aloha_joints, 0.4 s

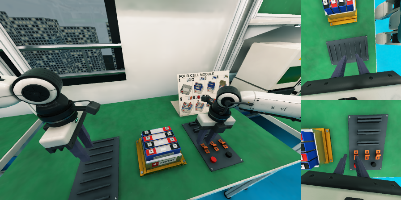R joints 101 73 -107 120 -90 82 -125, 377 -327 76, 0 1 -100, -15 -99 -1, 33. L joints 109 44 -99 118 104 -87 -16, 383 163 166, 0 0 -100, -100 -2 0, 38. Torso joints 335. Base. Camera 156 -18 520, 80 -17 -58, -21 -98 0
[1.902, 0.772, -1.729, 2.057, 1.817, -1.525, -0.285, 0.30, 1.759, 1.273, -1.867, 2.096, -1.578, 1.437, -2.180, 0.26, 0.335, 0.000, 0.000, 0.000]

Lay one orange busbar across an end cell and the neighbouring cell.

[1.902, 0.771, -1.729, 2.057, 1.817, -1.526, -0.284, 0.30, 1.723, 1.341, -1.885, 2.083, -1.619, 1.410, -2.426, 0.26, 0.335, 0.000, 0.000, 0.000]
